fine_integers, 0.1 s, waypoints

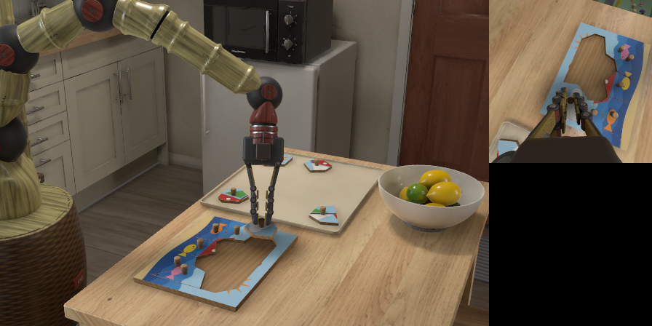R 680 -20 77, 6 -41 -91, -99 -16 1, 13. Base. Camera 903 -1303 743, -19 91 -38, 98 20 0
68037,-1988,7687,21528,-18222,4581,1293,0,0,0

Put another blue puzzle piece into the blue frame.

68193,-2554,7246,20270,-19371,4339,45,-8,26,2
